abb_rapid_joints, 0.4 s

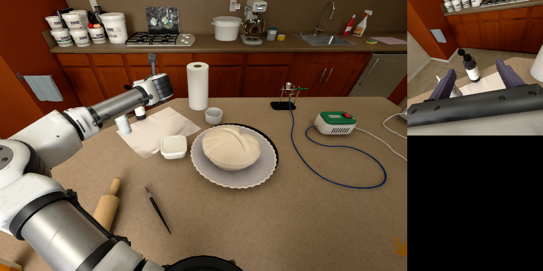R joints -66 105 90 102 -35 -65 96, 911 226 1162, 82 46 -35, 49 -87 0, 80. Torso joints 679. Base. Head 0 42. Camera 254 0 1477, 74 0 -67, 0 -100 0
MoveAbsJ [-66.0,104.6,90.0,101.5,-35.5,-65.0,96.4], vmax, fine, tool0;
g_MoveTo 79.8;
Set_torso [678.7];
Set_base [0.0,0.0,0.0];
Set_head [0.0,41.9];

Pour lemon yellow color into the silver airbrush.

MoveAbsJ [-77.5,104.4,87.0,108.8,-41.4,-46.0,108.0], vmax, fine, tool0;
Set_base [0.0,-0.1,0.0];
